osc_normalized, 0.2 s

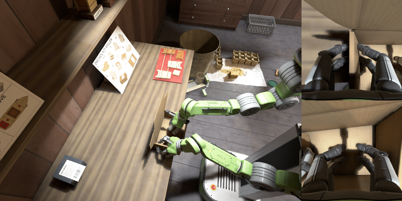R 561 -27 24, 28 4 -96, -8 -99 -7, 26, tips 18 -21 146, 18 21 147, -18 20 146, -18 -21 146. L 598 120 36, 64 -4 -76, -5 -100 1, 13, tips 19 18 145, 18 -11 143, -18 -11 143, -18 26 145. Base. Camera 539 447 996, 17 -54 -83, -96 -26 -3

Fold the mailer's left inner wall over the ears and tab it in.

[0.000, -0.002, 0.000, 0.000, 0.000, 0.000, 0.59, 0.000, 0.000, 0.000, 0.000, 0.000, 0.000, 0.000, 0.010, -0.001, 0.000, 0.000, 0.000, 0.000, 0.002, 0.007, 0.015, 0.004, 0.010, 1.00, 0.000, 0.000, 0.000, 0.000, 0.000, 0.000, 0.000, 0.000, 0.000, 0.000, 0.000, 0.000, 0.000, 0.000, 0.000]
